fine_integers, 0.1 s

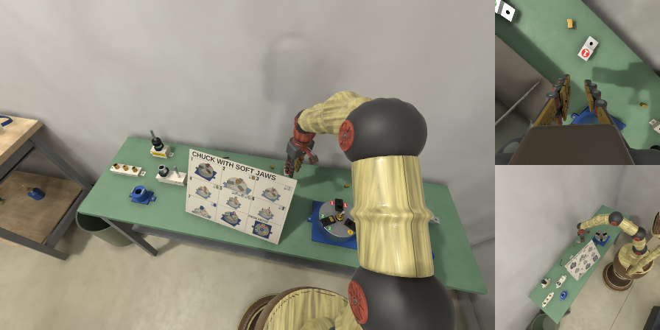R 627 130 133, -1 0 -100, 66 -75 0, 28. Base. Camera 51 209 921, 57 12 -81, 21 -98 0
62705,12997,13288,-29406,-11018,107,2843,0,0,0

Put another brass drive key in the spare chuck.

67088,17392,12411,-29130,-11784,1,2843,2,5,2
